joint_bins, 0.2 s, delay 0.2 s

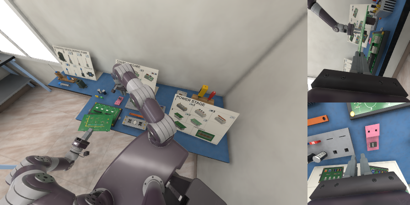R joints 13 65 7 62 0 46 52, 569 -305 101, -2 0 -100, 90 43 -1, 14. L joints 15 68 42 60 -86 -90 98, 482 72 115, 33 -94 1, 1 0 -100, 2. Torso joints 765. Base. Head -49 57. Camera -10 -53 848, 35 -41 -84, -75 -66 0

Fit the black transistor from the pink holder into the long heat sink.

126 141 125 115 128 131 130 39 128 128 128 128 128 128 128 0 128 128 128 128 128 128
